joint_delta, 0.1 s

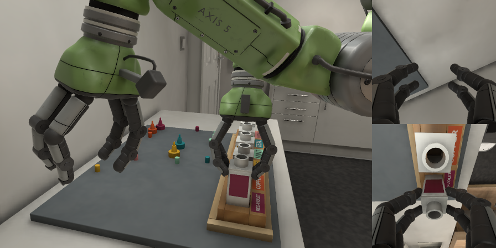R joints -44 0 62 52 144 130 0, 412 191 125, -1 26 -97, -100 -1 1, 37, tips 18 -26 146, 18 27 146, -18 27 146, -18 -27 146. L joints 20 12 64 47 127 138 -9, 597 385 206, 23 8 -97, 42 89 18, 55, tips 18 36 147, 18 -36 147, -18 -36 147, -18 35 147. Torso joints 745. Base. Camera 403 652 355, 23 -92 -31, -97 -25 2

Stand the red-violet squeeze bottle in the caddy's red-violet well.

R499500489503507487507485t500508498i500487496m500488497r500513496 L500499501500499501499500t500500500i500499500m500500500r500500500 B500500500
